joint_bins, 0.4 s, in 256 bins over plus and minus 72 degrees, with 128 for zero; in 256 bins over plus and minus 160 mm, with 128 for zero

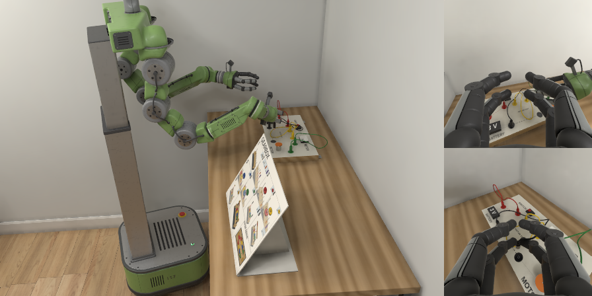R joints 21 -10 38 92 82 -104 72, 577 -189 155, 63 56 -53, 67 -75 0, 3, tips 18 -9 146, 18 9 146, -18 9 147, -18 -10 147. L joints -21 -45 65 94 37 -38 75, 535 -44 272, 81 -58 -9, -58 -82 0, 23, tips 18 19 146, 18 -20 147, -18 -19 147, -18 19 146. Torso joints 679. Base. Camera -102 -1689 980, 23 83 -51, 95 -30 -5

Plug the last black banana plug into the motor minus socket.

127 127 126 127 123 129 124 5 128 128 128 128 128 128 128 128 127 128 128 128 128 128 128 128 128 128 128 47 128 128 128 128 128 128 128 128 128 128 128 128 128 128 128 128
